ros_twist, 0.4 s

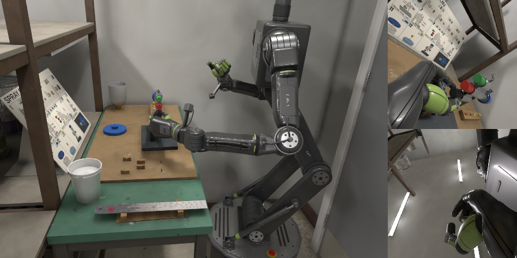R 289 -51 306, 64 30 70, -51 85 10, 5, tips 18 33 106, 18 62 108, 7 44 74, -10 40 66, -21 39 59. L 458 246 147, 26 -97 0, -97 -26 1, 8, tips 15 -30 125, 15 -63 126, 6 -44 74, -10 -40 66, -22 -39 60. Base. Camera 242 1243 534, 7 -91 -40, -99 -10 4

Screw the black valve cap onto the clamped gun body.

right_twist: {linear: {x: 0.000, y: 0.000, z: 0.000}, angular: {x: 0.00, y: 0.00, z: 0.00}}
right_gripper: {position: 0.005}
right_thumb: {thumb_x: 0.000, thumb_y: 0.000, thumb_z: 0.000}
right_index: {index_x: 0.000, index_y: 0.000, index_z: 0.000}
right_middle: {middle_x: 0.000, middle_y: 0.000, middle_z: 0.000}
right_ring: {ring_x: 0.000, ring_y: 0.000, ring_z: 0.000}
right_little: {little_x: 0.000, little_y: 0.000, little_z: 0.000}
left_twist: {linear: {x: 0.000, y: 0.000, z: 0.000}, angular: {x: 0.00, y: 0.00, z: 0.00}}
left_gripper: {position: 0.000}
left_thumb: {thumb_x: 0.011, thumb_y: -0.086, thumb_z: -0.044}
left_index: {index_x: 0.017, index_y: 0.074, index_z: -0.044}
left_middle: {middle_x: 0.000, middle_y: 0.000, middle_z: -0.011}
left_ring: {ring_x: 0.000, ring_y: 0.000, ring_z: -0.010}
left_little: {little_x: 0.001, little_y: 0.000, little_z: -0.006}
cmd_vel: {linear: {x: 0.000, y: 0.000}, angular: {z: 0.000}}
